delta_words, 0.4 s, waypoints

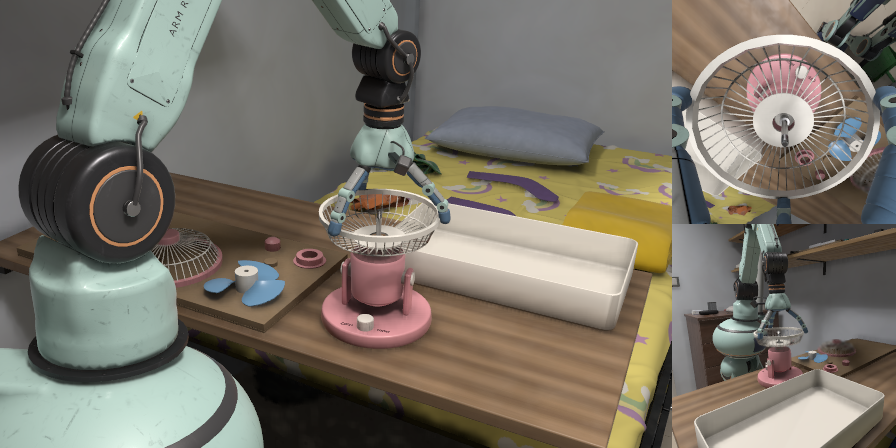R 70 440 1020, -1 100 1, -97 -1 25, 142, tips 0 -101 134, 87 49 135, -86 49 135. Base. Camera 628, 0 41 91, 100 0 0

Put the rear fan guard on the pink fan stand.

R left 1 down 11 near 1t500510506i481491510m517492509 B500500500
